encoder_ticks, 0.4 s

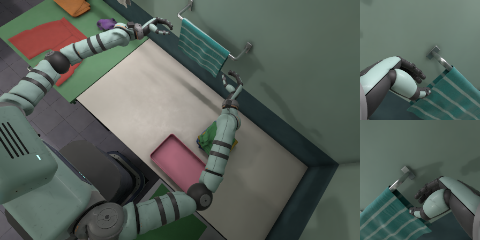R joints 68 51 -43 66 120 -13 48, 751 -194 364, 38 93 0, 93 -38 0, 19, tips 13 23 104, 18 55 105, 4 56 105. L joints 68 42 -38 68 77 -14 85, 751 125 361, 37 -93 0, -93 -37 0, 20, tips 12 -23 104, 18 -55 106, 4 -55 105. Torso joints 225. Base. Camera 266 -272 1037, 29 13 -95, 65 -75 10
2827,2631,1564,2798,3417,1899,2590,19,13,23,104,18,55,105,4,56,105,2826,2530,1613,2820,2922,1887,3013,20,12,-23,104,18,-55,106,4,-55,105,225,0,0,2048

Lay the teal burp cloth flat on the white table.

2861,2589,1559,2744,3410,1889,2586,20,13,23,104,18,56,105,4,56,105,2865,2497,1593,2763,2954,1896,2973,20,12,-23,105,17,-56,106,4,-56,106,225,0,0,2048
